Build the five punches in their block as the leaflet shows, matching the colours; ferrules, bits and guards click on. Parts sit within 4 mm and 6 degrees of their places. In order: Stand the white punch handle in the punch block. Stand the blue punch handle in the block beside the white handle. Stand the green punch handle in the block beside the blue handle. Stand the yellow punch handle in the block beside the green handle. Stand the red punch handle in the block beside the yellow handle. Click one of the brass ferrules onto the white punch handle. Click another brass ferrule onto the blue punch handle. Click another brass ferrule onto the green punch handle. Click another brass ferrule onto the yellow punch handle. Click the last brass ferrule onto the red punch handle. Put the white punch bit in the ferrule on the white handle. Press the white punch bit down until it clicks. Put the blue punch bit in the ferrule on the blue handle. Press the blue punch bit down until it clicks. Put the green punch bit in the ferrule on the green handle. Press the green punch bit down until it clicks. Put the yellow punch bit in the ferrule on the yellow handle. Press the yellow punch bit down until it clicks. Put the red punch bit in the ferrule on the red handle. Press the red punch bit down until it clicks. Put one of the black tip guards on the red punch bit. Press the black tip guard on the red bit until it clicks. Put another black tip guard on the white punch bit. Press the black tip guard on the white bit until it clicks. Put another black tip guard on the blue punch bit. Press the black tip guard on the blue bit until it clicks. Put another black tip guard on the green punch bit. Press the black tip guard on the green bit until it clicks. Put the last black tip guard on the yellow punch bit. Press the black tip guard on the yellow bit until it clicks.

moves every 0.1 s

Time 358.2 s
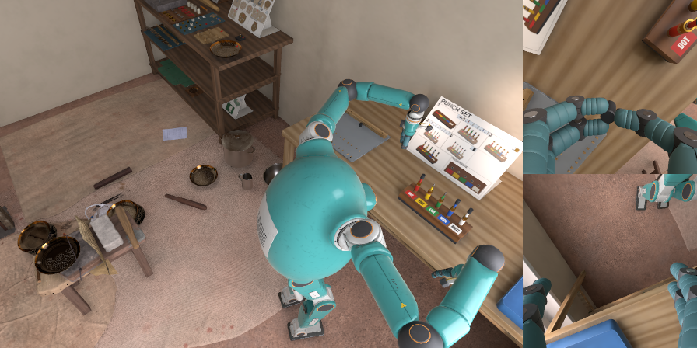C549 R648766361500600501479499598126t500425646i512574647m488574647e592714311 L662775532505600505465507407004t500512629i512490631m488492630e597731574

L527499453499501499500e539501473
L526500454
L526500453
L526501453
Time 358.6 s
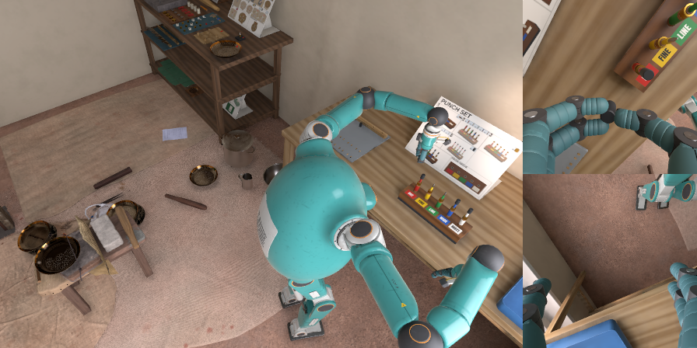C549 R648766361500600501479499598126t500425646i512574647m488574647e592714311 L674775511506600505464506407004t500512629i512490631m488492630e614731560

L526500454500500499500
L526500454
L526500454
L526500453t500495498
